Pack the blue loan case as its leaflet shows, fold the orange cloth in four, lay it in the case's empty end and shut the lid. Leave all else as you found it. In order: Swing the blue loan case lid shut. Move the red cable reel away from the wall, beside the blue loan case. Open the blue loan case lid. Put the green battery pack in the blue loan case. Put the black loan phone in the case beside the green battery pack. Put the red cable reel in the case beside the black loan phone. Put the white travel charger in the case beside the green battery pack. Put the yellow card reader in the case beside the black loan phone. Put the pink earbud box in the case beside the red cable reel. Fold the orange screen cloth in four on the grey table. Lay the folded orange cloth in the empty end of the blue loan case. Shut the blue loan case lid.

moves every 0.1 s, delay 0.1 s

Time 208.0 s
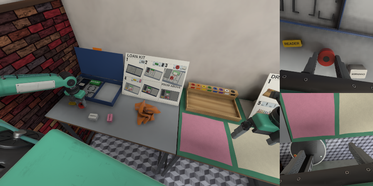C547 R605609294500600500598500481110e661559219 L406652370500600501596500471041e356558302 E524546

L490478534
L487491546
L486498550
L486506548e518523529
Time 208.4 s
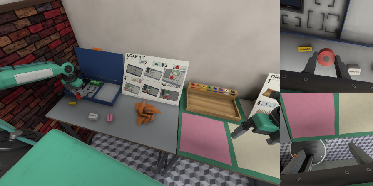C547 R605610294500600500598500481110e661559219 L402642385500600500596500471041e360564308 E524546

L487513543e520523528
L492523530e518521523
L495533515
L498530506
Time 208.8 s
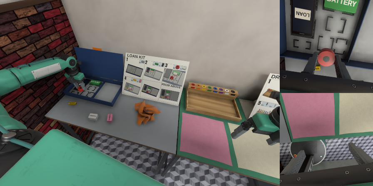C547 R605609294500600500598500481110e661559219 L397647400500600500596499471041e365570316 E524546

L499521500
L500510498
hold
hold
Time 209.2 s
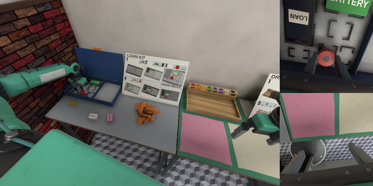C547 R605610294500600500598500481110e661559219 L396657402500600500596500471041e368574318 E524546

hold
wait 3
L501499500
L502501501
L502502500
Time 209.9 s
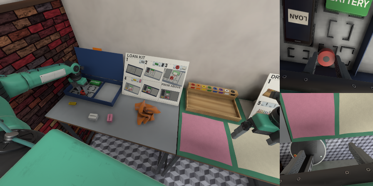C547 R605610294500600500598500481110e661559219 L397658403500600500596500471041e368574318 E524546

L501503499
L500504499
L500504499
hold
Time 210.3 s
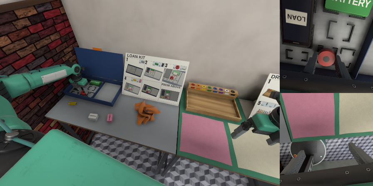C547 R605610294500600500598500481110e661559219 L397660403500600500596500471041e368575319 E524546

hold
hold
L501498499500500500510
hold
hold
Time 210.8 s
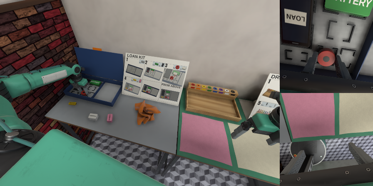C547 R605610294500600500598500481110e661559219 L397660403500600500596500471051e369576319 E524546

L500499499
L500493499
L500482499
L500469497500499500500
L502460495
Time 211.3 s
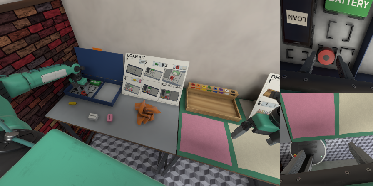C547 R605610294500600500598500481110e661559219 L397655403500600500596500471051e367573318 E524546

L507464485500498500500
L517479470500497500500
L523493458500496500500
L525498454500497500500
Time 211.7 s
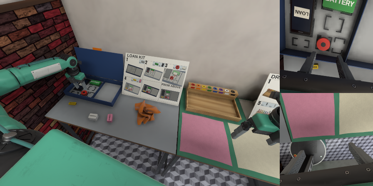C547 R605610294500600500598500481110e661559219 L400644396500600500597500474051e363568313 E524546

L525499454500497500500
L525499454499497499500
L525500454499497499500
L525501454500496500500
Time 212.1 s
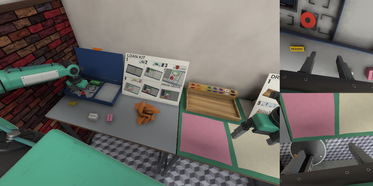C547 R605610294500600500598500481110e661559219 L411644378500600501598500479051e358561306 E524546

L524504456500496500500
L523506458
L519507465499498500500
L515507473
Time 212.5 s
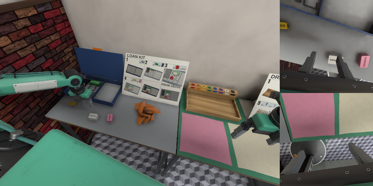C547 R605610294500600500598500481110e661559219 L422646357500600501599500484051e356557302 E524546

L510505483
L504502491
L501500497500500499500
hold
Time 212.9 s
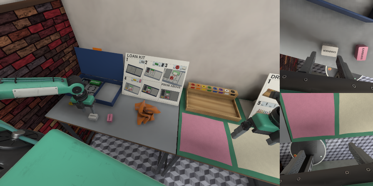C547 R605610294500600500598500481110e661559219 L426648351500600500599500485051e356557301 E524546

hold
L503507499500499500517
L507516498500498500500
L507522498
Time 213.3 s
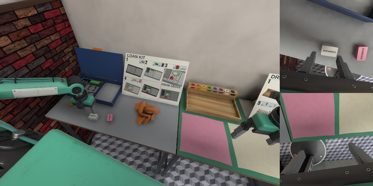C547 R605610294500600500598500481110e661559219 L427650352500600500599500486067e357559303 E524546

L505523499
L502520499
L501514498
L500507498
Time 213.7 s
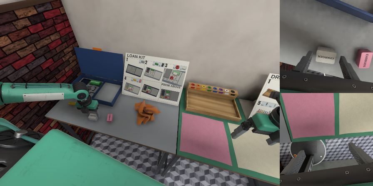C547 R605610294500600500598500481110e661559219 L428658351500600500599500486068e358563305 E524546

L500502499
hold
hold
L500499500500500500460
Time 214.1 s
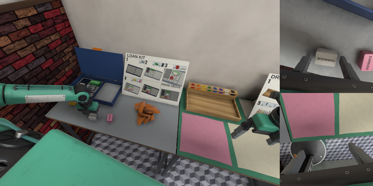C547 R605610294500600500598500481110e661559219 L428661351500600500599500486068e358564306 E524546

L500499499500500500460
L500499499500500500460
L500499499501500500490
L500499499501500500490
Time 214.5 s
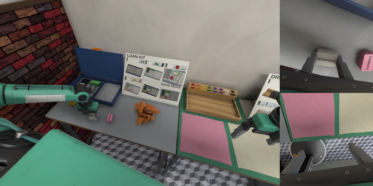C547 R605610294500600500598500481110e661559219 L428661351500600500599500486049e358564306 E524546

L500499499500500500490
hold
hold
hold
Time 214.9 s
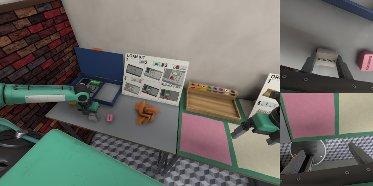C547 R605610294500600500598500481110e661559219 L428661351500600500599500486049e358564306 E524546

hold
L500486499
L500472499
L499460499
L499456502500501500500
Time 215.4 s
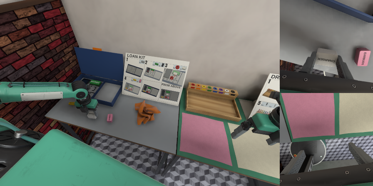C547 R605610294500600500598500481110e661559219 L428653351500600500599500487049e358562304 E524546

L494464518500503500500
L488479536500503500500
L484492547500503500500
L483498551500503500500
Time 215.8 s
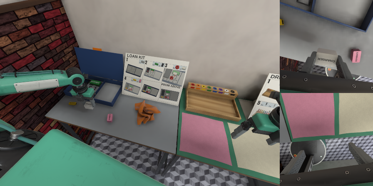C547 R605610294500600500598500481110e661559219 L424641365501600500598499482049e357560305 E524546

L483499550500503501500
L484499549501503501500e513516521
L484499550501503500500
L484498551501503500500
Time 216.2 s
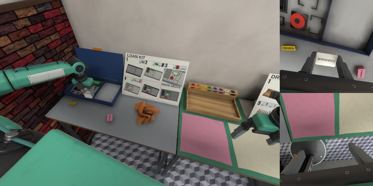C547 R605610294500600500598500481110e661559219 L417641386501600500598499478049e363567313 E524546

L483499550501503501500
L483500550501504501500
L484505548501504500500
L486512545501503500500
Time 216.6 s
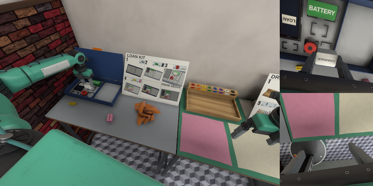C547 R605610294500600500598500481110e661559219 L410641405501600499596499473049e369573320 E524546

L490524532
L494533517
L497531506
L499521500e507506505
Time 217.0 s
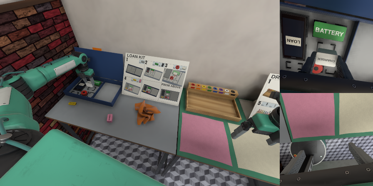C547 R605610293500600500598500481110e661559219 L406653417501600500596499472049e380581329 E524546

L500510498
hold
hold
hold
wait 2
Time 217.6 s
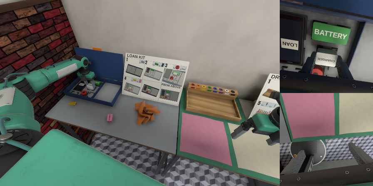C547 R605610294500600500598500481110e661559219 L406656417500600500596500472049e380582330 E524546

hold
L500502499
L500506499
L500507499
L501504499
L501501499
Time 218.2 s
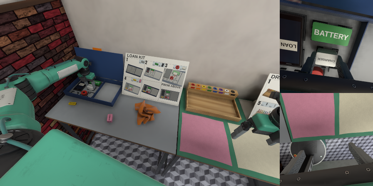C547 R605610294500600500598500481110e661559219 L406659417500600500596500472049e381583330 E524546

hold
L501499499500501500500
hold
hold
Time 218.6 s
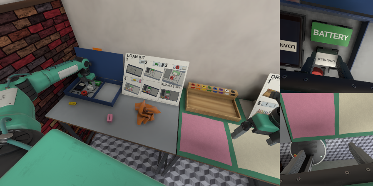C547 R605610294500600500598500481110e661559219 L406659417500600500596500471049e381583330 E524546

L500499499500500500510
L500499499500500500508
hold
hold
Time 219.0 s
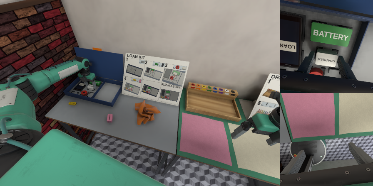C547 R605610294500600500598500481110e661559219 L406659417500600500596500471057e381583330 E524546

L500497499
L500486499
L500474499501499500500
L500470498500494500500
L499473498500488500500
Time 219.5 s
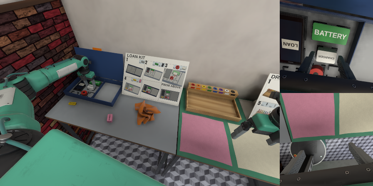C547 R605610293500600500598500481110e661559219 L406653417500600500596500472057e379580329 E524546

L498477496500484500500
L496482493500482500500
L495489490500481500500
L493495488500481500500
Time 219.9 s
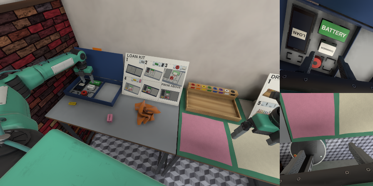C547 R605610294500600500598500481110e661559219 L405645416500600500600500493057e377578328 E524546

L491498486500481500500
L490498484500481500500
L490499483500481500500
L489499483500481500500
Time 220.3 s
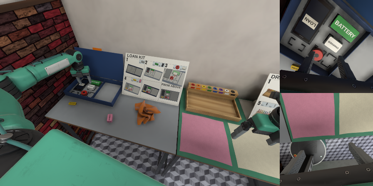C547 R605610294500600500598500481110e661559219 L402644411500600500598500521057e372575323 E524546

L489499483500482500500
L489499482500482500500
L490499482500481500500
L489498483500481500500
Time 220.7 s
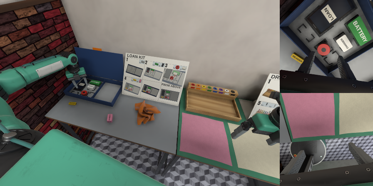C547 R605610294500600500598500481110e661559219 L397644403500600501587500550057e365571316 E524546

L490498484500482500500
L490499484499482500500
L491500485500481500500
L491500486500481500500
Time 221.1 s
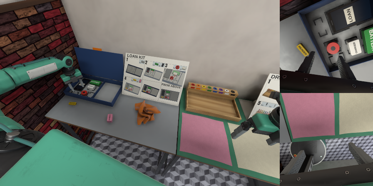C547 R605610294500600500598500481110e661559219 L392644397500600500569500572057e361566311 E524546

L493500487500482500500
L492500487500482500500
L491501484500481500500
L487502480500481500500
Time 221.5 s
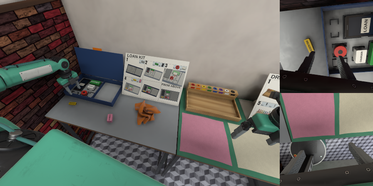C547 R605610294500600500598500481110e661559219 L389645392500600500550500586057e359564308 E524546

L487503478500482500500
L487504480500482500500
L489505482500482500500
L490504484500483500500
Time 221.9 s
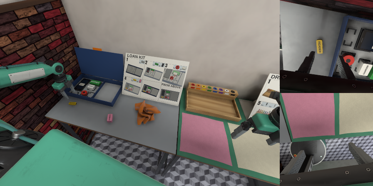C547 R605610294500600500598500481110e661559219 L383647383500600500521500598057e356556301 E524546

L494502489500489500500
hold
hold
hold
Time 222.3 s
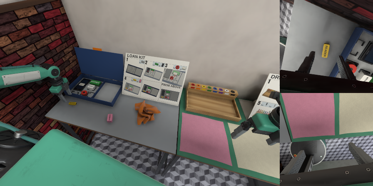C547 R605610294500600500598500481110e661559219 L381648380500600500508500600057e355554299 E524546

hold
L503509498500500500481
L505519498
L505527498500499500500
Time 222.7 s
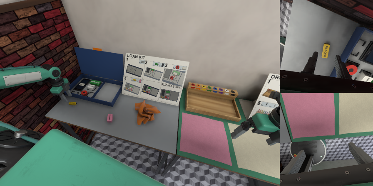C547 R605610294500600500598500481110e661559219 L382652380500600500508500600038e356556301 E524546

L503528498
L503524498
L501516499
L500508499
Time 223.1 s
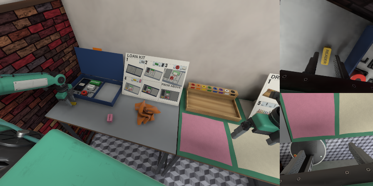C547 R605610294500600500598500481110e661559219 L383662379500600500507500600038e357560303 E524546

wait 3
L501498499
hold
L501498499
L501498499
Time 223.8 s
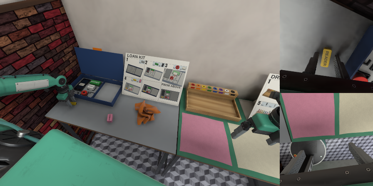C547 R605610294500600500598500481110e661559219 L383663379500600500507500600038e357561304 E524546

hold
hold
L500498499500500500462
hold
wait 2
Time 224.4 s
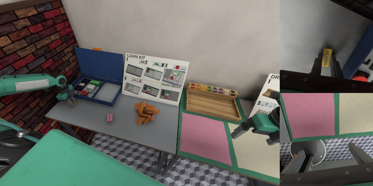C547 R605610294500600500598500481110e661559219 L383663379500600500507500600019e357561304 E524546

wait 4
L500500499
hold
hold
L500486498
L500472499
L500458500500503500500
L499453503500505500500
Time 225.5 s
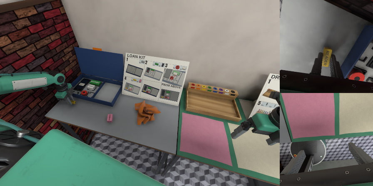C547 R605610294500600500598500481110e661559219 L383655379500600500508500600019e356556301 E524546

L496464521500508500500
L492482540500510500500
L490500551500511500500
L490510550500511500500e522534534
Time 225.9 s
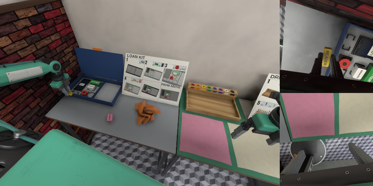C546 R605610294500600500598500481110e661559220 L380643391500600500520500598019e359563307 E524546

L493524535501507501500
L496532520501503501500
L498531507
L500522501
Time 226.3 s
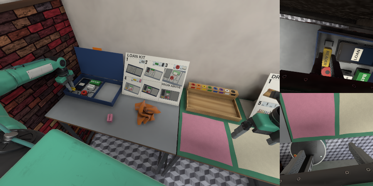C547 R605609294500600500598500481110e661558219 L378654404500600499529501596019e366573316 E524546

L500511499
hold
hold
hold
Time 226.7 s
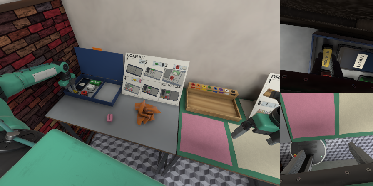C547 R605609294500600500598500481110e661559219 L377658405500600500529500596019e367574317 E524546

L500500498
L500502498
L500503498
L501503498
L501503499
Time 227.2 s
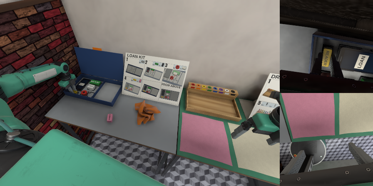C547 R605609294500600500598500481110e661559219 L377660404500600500528500596019e367574317 E524546

L501503499
L500501499
hold
hold
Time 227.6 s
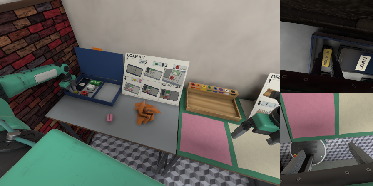C547 R605609294500600500598500481110e661559219 L377661404500600500528500596019e367575317 E524546

L500500499501500500510
L500500499501500500508
hold
hold
L501492499
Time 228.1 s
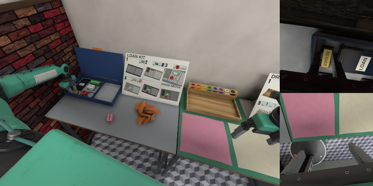C547 R605609294500600500598500481110e661559219 L377661404500600500528500596027e367575317 E524546

L501480498
L501467498500499500500
L501457498500498500500
L510461491500497500500
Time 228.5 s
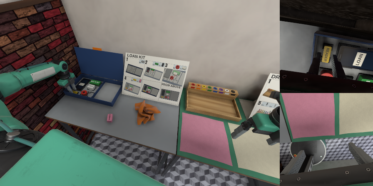C547 R605609294500600500598500481110e661559219 L378654404500600501528499596027e366572315 E524546

L526476480500495500500
L538490471499495500500
L542496468499495500500
L542498468500495500500
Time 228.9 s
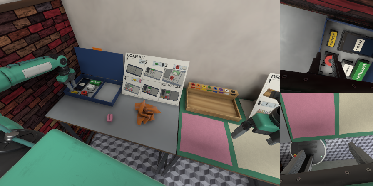C547 R605609294500600500598500481110e661559219 L387643397500600500522500598027e361566311 E524546

L542500468500495500500
L543500467500495500500
L542499468500495499500
L542499468500495499500
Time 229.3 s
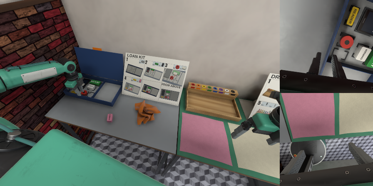C547 R605609294500600500598500481110e661559219 L405643384499600501515499599027e359563307 E524546

L543499468499494500500
L543499468499495500500
L542499468500495500500
L542499468500494499500
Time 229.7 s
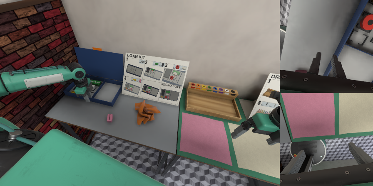C547 R605609294500600500598500481110e661559219 L425643369499600500506500600027e360565308 E524546

L542500468500494499500
L540503469500494500500e511513515
L538506471500495500500
L533507476500497500500
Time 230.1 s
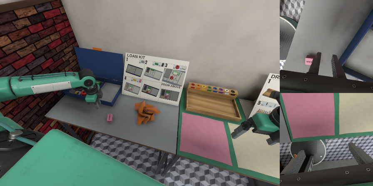C547 R605610294500600500598500481110e661559219 L443645356500600501497499600027e364570314 E524546

L525508480499498500500
L516505487
L507502494500499499500
hold
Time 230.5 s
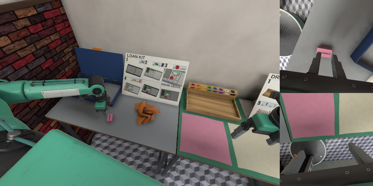C547 R605610294500600500598500481110e661559219 L452647349500600500494500600027e367575317 E524546

hold
hold
hold
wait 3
L502508499500500500540
